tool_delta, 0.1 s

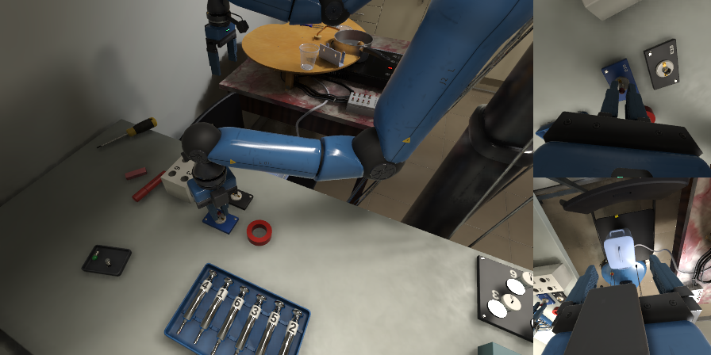R -135 429 861, 0 100 0, 42 0 91, 94. L -115 562 376, 0 100 0, 86 0 52, 17. Base. Camera 606, 0 76 65, 100 0 0

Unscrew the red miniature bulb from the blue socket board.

R500500500 L500500500500501555500 B500500500
